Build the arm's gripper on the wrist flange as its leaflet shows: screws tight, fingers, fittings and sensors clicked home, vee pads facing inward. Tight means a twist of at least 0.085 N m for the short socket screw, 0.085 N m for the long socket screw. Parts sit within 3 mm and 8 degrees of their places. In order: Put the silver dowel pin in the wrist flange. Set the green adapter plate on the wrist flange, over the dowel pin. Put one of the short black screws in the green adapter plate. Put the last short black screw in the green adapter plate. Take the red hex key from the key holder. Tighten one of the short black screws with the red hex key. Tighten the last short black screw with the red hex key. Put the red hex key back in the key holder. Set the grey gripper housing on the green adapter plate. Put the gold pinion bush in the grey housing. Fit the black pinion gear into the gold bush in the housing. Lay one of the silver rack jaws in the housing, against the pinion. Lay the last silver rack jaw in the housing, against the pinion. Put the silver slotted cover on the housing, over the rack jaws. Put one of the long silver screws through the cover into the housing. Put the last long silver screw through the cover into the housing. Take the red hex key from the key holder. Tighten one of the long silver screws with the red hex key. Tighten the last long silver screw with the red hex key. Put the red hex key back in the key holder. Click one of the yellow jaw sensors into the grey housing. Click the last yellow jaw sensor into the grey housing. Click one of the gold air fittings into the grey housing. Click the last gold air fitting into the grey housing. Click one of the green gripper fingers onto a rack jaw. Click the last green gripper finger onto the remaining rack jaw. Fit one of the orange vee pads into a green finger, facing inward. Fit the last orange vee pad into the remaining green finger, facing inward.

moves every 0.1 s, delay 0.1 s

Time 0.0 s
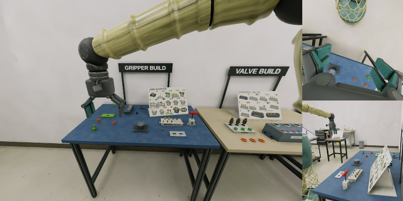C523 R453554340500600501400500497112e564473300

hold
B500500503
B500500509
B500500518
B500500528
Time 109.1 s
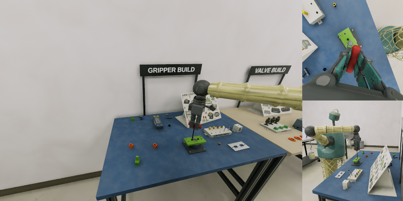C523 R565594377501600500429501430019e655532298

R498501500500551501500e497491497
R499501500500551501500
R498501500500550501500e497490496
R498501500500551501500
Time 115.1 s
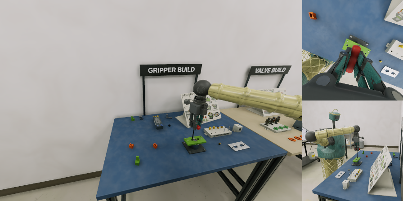C523 R566594377500600500596500529019e659547301

R499501499500540500500e499496499
R498501500500549500500
R498501499500551500500e499494498
R498501499500551500500
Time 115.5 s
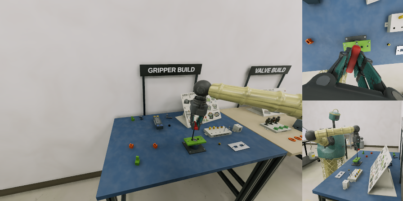C523 R566594377501600501592500461019e658544301

R498501499499551500500e499494498
R498501500499551501500
R498501500499552501500
R498501499500551501500e498493498
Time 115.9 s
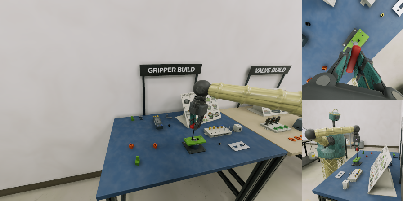C523 R566594377501600500539500408019e657540300

R497501499500552500500
R497501500500551501500e498493498
R498501500499551501500
R498501500500551501500e498493497
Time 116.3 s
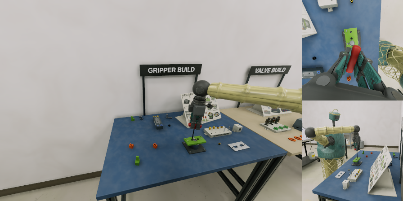C523 R565594377502600501472501404019e656537299

R498501499500552501500
R497501500500551501500e498491497
R497501500500551501500
R498501500500551501500e497490496
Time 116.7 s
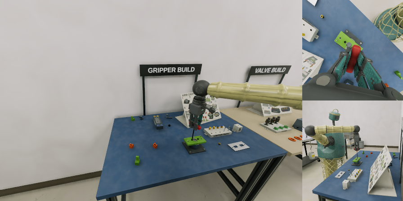C523 R565594377502600500412502452019e654532298

R498501500500552501500
R498501500500552502500e497491496
R498501500500551501500
R498501500500551501500e496490496
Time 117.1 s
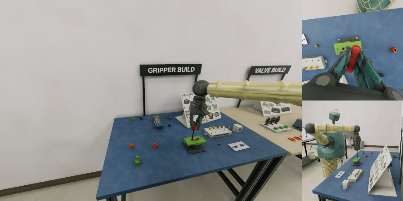C523 R565594377501600500404501529019e652527296

R498501499500552501500
R498501499500552501500e496488495
R498501499500552501500
R498501499500553501500e493486495
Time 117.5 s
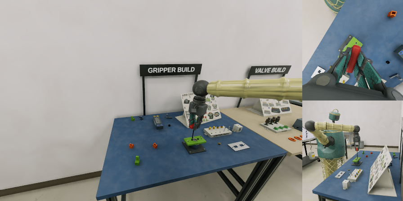C523 R565594377501600501462500592019e649519294

R498501499500550502500
R498501499499542502500e494488495
R498501500499529502500
R498500500499513501500
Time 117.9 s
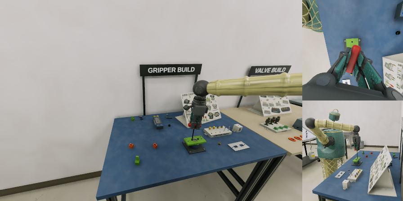C523 R565594377501600500522499597019e645513292

hold
R498500499500501502500
R499500499
hold
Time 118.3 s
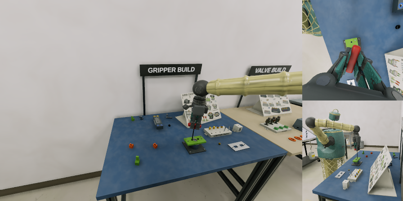C523 R565594377501600500526499597019e645512292

R498499499499498501500
R498496499499494501500
R498495499499487501500e506508501
R498495499500478502500e508512502
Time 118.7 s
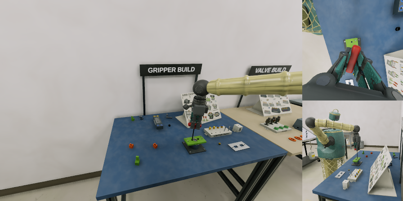C523 R565593377501600500516500599019e646513292

R500498500500467501500e508513503
R500499500500456500500
R499500500500451500500e508517506
R499499500500449500500
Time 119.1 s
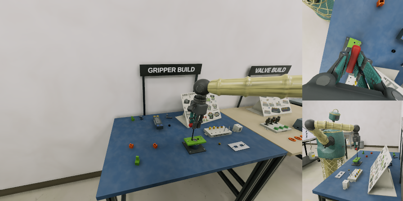C523 R565592377500600500455500590019e650520293

R500500499500448501500e508517505
R499500499500449501500
R500500499500449500500e506515505
R500500500500449500500
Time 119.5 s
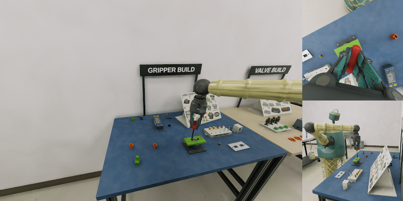C523 R565592377500600500408500540019e652525295

R500500500500448500500e505513504
R499500500500448500500
R499500499500449500500e504513504
R500499499500449500500
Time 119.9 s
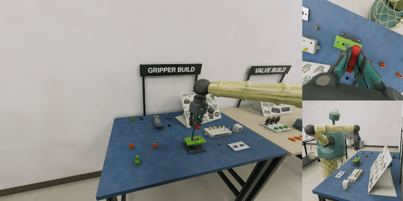C523 R565592377500600500411500454019e655532297

R500500500500448501500e504512504
R500500501500448501500
R500500501500448500500e503511504
R499499500500448500500
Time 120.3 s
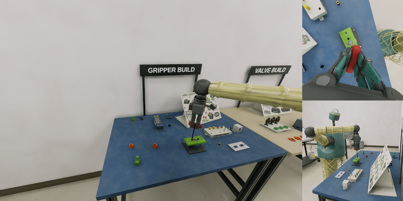C523 R566593377500600500461500408019e656536298

R500500500500448501500
R501500500500448501500e504511502
R501499500500449500500
R500500500500449500500e502510503
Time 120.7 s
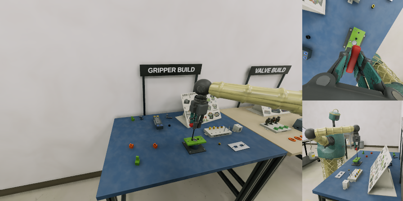C523 R566593377500600500548500412019e657541300

R499500500500449500500
R499500500500450501500
R498499500500451501500e502508503
R499500500500451501500
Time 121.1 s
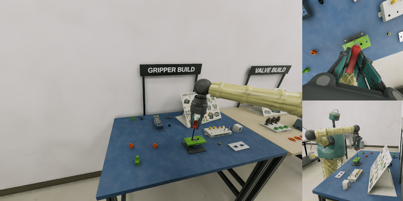C523 R566592377500600500596500471019e658544301

R500500501500452500500
R500499500500458500500e501507502
R499499500500467500500
R500500500500482500500
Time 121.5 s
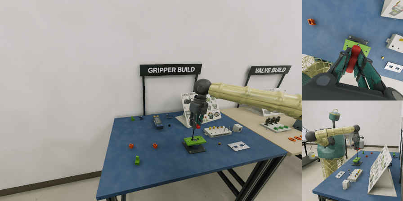C523 R566592377500600500594500533019e658547302

R499500500
hold
R499499500500500500500
hold
R500500500
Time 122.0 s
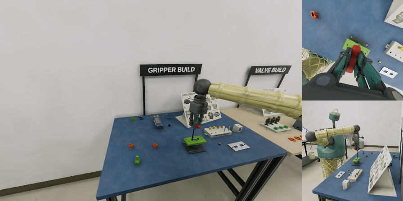C523 R566592377500600500593500538019e658547302

R499502499
R499503499
R500504500
R500503500500502500500
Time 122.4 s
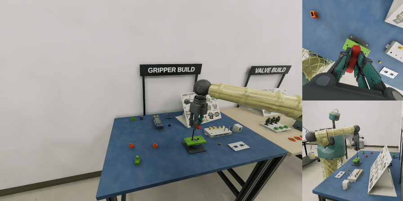C523 R566593377500600500593500538019e659547302

R500503499500509500500
R500503499500519500500e501501499
R499501499500533500500
R499501499499546500500e499495499
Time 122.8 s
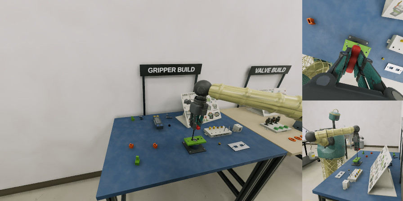C523 R566594377500600501600500509019e659547301

R499501499499551499500
R499501499499551500500e498493498
R499501499499551500500
R498501499499551500500e498494499
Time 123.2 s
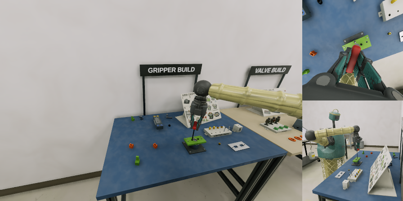C523 R566594377500600501583500444019e658544301

R498501499499551500500
R498501499499550500500e499493498
R498501499499551500500
R498501499499552500500e498492498
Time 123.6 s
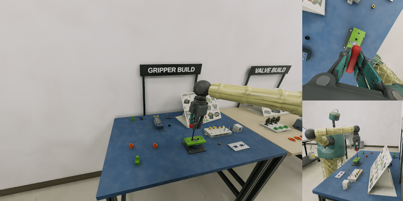C523 R566594377501600501510501400019e657539299

R498501499500551501500
R498501499500551501500e498492497
R498501500499551501500
R497501500499552501500e497491498
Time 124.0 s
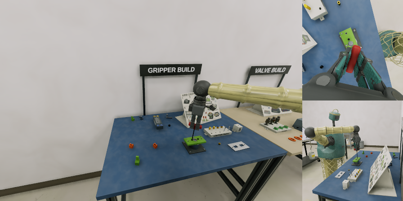C523 R566594377501600500437501422019e656535298

R497501500500552501500
R498501499500551501500e498493497
R498501500500551501500
R498501500499551501500e497490497
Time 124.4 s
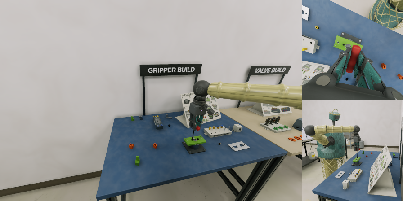C523 R565594377501600501402501480019e655532297

R498501500500551501500
R498501500500551501500e496490496
R498501500500551501500
R498501500499551501500e495488496
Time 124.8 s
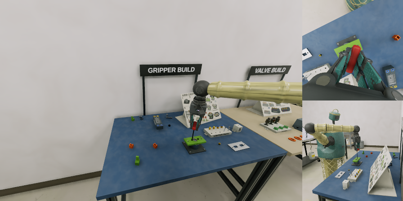C523 R565594377501600500422500563019e652524295

R498501499500551501500e495489496
R498501499500551500500
R499501499499551501500e493486496
R499501499499545501500
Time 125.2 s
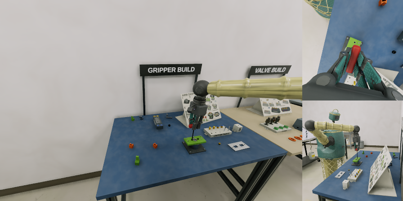C523 R565594377501600501480499598019e649519294

R499501499499537501500e495490497
R499501499499523501500
R499501499499508501500
hold
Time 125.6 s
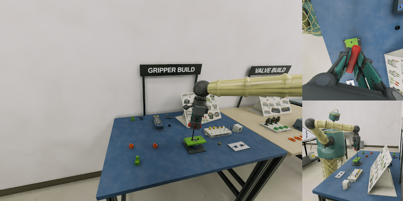C523 R566594377500600501526499597019e647515292

hold
R498498499499496501500
R498495499499491500500
R498494499499482501500e504507502
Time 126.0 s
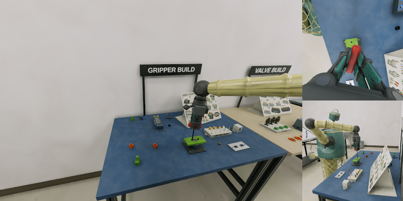C523 R565594377501600501520499598019e647515291

R499496499499472501500e507512503
R500499500500462500500e507514504
R499500500500453500500
R499500499500449500500e508516505
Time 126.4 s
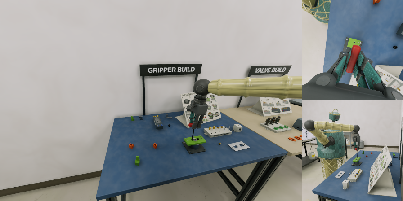C523 R565593377500600500465500594019e650520293

R499499499500448500500
R500500500500449501500e506515505
R500500500500448501500
R500500499500449500500e505514505
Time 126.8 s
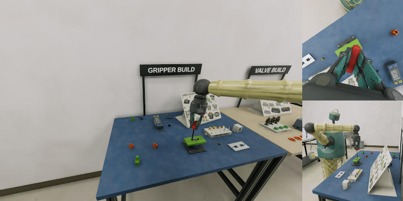C523 R565593377499600500408500540019e653527295

R498499499500448500500
R499500500500448500500e504513505
R500500500500448500500
R501500500500449501500e505513503
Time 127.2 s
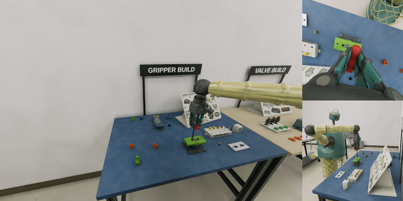C523 R565593376500600500407500463019e655532297

R500500500500448501500
R499500500500448500500e503511504
R499500500500449500500
R500500500500449500500
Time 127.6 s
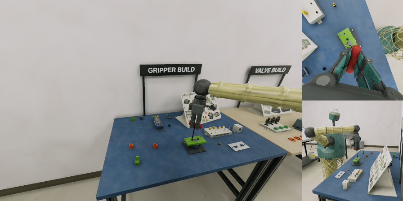C523 R566593377500600500461500408019e657537298

R501499500500448501500e504511502
R501499500500448501500
R500500501500449500500e503510503
R499500501500450500500
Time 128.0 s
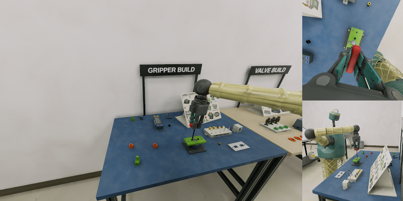C523 R566593377500600500530500404019e657540299

R499500500500450500500
R500499500500451501500e502509502
R500500500500451501500
R500500501500450501500
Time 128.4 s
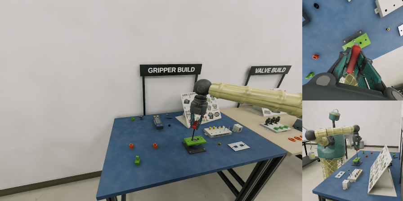C523 R566593377500600500592500460019e658545301

R498499501500450500500e501508504
R498499500500455500500
R500500500500461501500
R500500500500473501500
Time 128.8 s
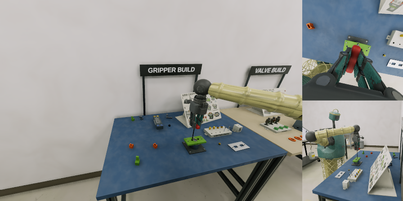C523 R566593377500600500596500527019e659547302

R500500499500488500500
R498500500
hold
R499499500500500500500
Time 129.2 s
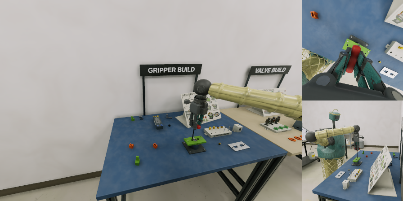C523 R566593377500600500593500537019e659548302

R501500499
R501502499
R500504500
R498504500
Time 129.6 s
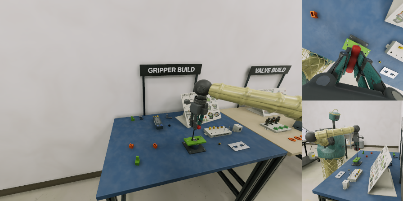C523 R566594377500600500593500537019e659548302

R499503499500504499500
R500503499500512500500e500502500
R500501500500526500500
R500501499499540500500e499498500
